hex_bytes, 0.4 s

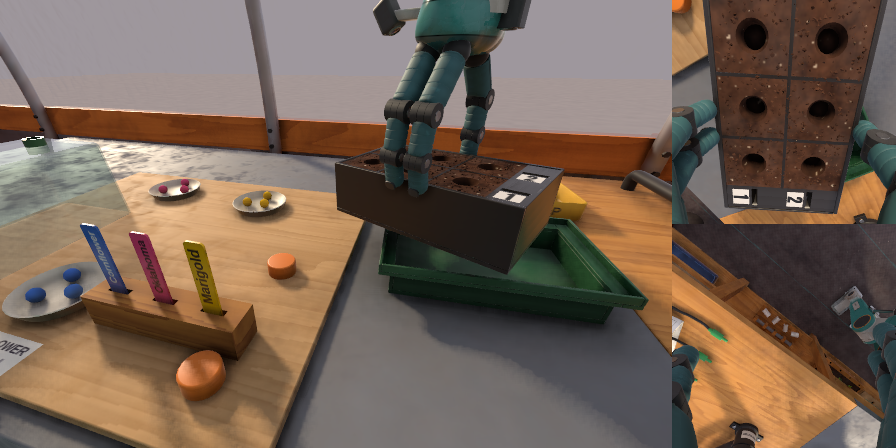R 516 -15 -196, 0 100 0, -89 0 -46, 126, tips 0 -75 146, 12 74 147, -12 74 147. L 100 82 279, 0 100 0, 71 0 70, 102, tips 0 61 146, 12 -58 147, -12 -58 147. Base. Head 18 29. Camera 209, 0 48 88, 100 0 0

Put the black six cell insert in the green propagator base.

8008008008008008000008008008008008008008008008006B99048097E87FE47F4F6800800800800800800800800800800800800800800
